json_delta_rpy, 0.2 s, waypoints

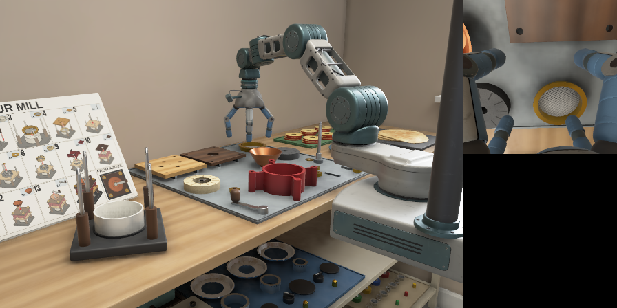R 697 -162 85, 0 0 -100, 68 -74 0, 118, tips 0 -69 157, 68 0 157, 0 68 157, -69 0 157. Base. Camera -278 934 397, 67 -69 -26, -72 -70 0

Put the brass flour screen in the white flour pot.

{"arm": {"position": {"x": 25.1, "y": -38.1, "z": -11.1}, "rotation": {"roll": 0.0, "pitch": 0.0, "yaw": 1.5}, "thumb": {"thumb_x": 0.0, "thumb_y": 0.4, "thumb_z": -0.2}, "index": {"index_x": 0.4, "index_y": 0.0, "index_z": 0.0}, "middle": {"middle_x": 0.0, "middle_y": 0.6, "middle_z": -0.3}, "ring": {"ring_x": -0.2, "ring_y": 0.0, "ring_z": -0.5}}}
